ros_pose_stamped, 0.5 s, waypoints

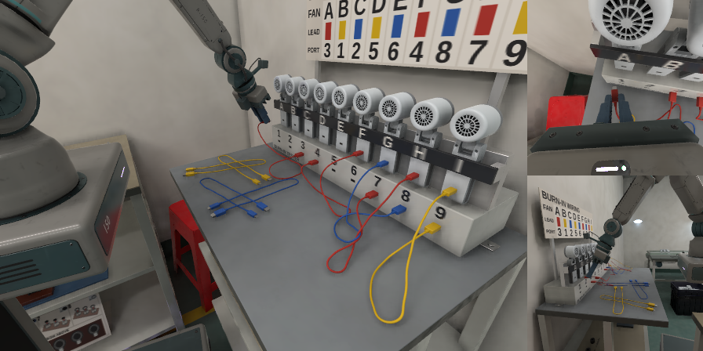R 576 355 929, 45 22 -87, 42 -91 -1, 11. Camera 310 -468 1173, 26 85 -46, 94 -32 -7
pose: {position: {x: 0.5758, y: 0.3547, z: 0.9292}, orientation: {x: -0.944, y: -0.207, z: -0.249, w: 0.061}}
gripper: {position: 0.0111}

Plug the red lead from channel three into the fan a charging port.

pose: {position: {x: 0.6075, y: 0.3538, z: 0.9214}, orientation: {x: -0.965, y: -0.079, z: -0.250, w: 0.018}}
gripper: {position: 0.0000}
